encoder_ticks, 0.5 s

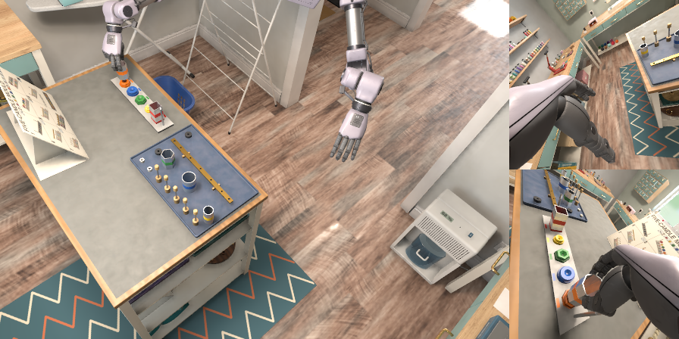R joints 10 53 76 73 -61 -38, 485 -590 129, -1 -1 -100, 93 36 -1, 39, tips 15 20 124, 23 74 125, 5 74 125, -12 43 56, -28 40 51. L joints 32 28 98 27 -92 4, 592 425 292, 0 0 -100, -100 0 0, 96, tips 15 12 123, 26 -105 124, 5 -106 125, -16 -106 122, -40 -102 103. Torso joints 784. Base. Camera 1502 411 1292, -55 -17 -82, -41 91 9
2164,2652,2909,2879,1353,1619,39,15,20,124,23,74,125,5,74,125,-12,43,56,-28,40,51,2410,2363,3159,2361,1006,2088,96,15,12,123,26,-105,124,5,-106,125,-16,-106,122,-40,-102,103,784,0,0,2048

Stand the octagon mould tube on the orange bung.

2173,2629,2880,2865,1361,1593,25,20,61,108,21,52,119,5,54,118,-12,43,56,-28,40,51,2410,2363,3159,2361,1006,2088,96,15,12,123,26,-105,124,5,-106,125,-16,-106,122,-40,-102,103,784,0,0,2048
